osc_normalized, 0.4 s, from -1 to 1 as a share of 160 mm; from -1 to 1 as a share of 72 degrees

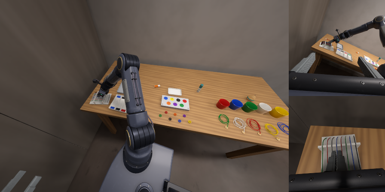R 557 -454 64, 62 20 -76, 30 -95 0, 3. L 427 87 229, 16 -99 -7, -93 -17 33, 110. Camera -2 -73 725, 21 -60 -78, -94 -33 0

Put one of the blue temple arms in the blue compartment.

[0.002, 0.002, -0.038, 0.000, 0.000, 0.000, 0.88, 0.000, -0.001, 0.000, 0.000, 0.000, 0.000, -1.00]
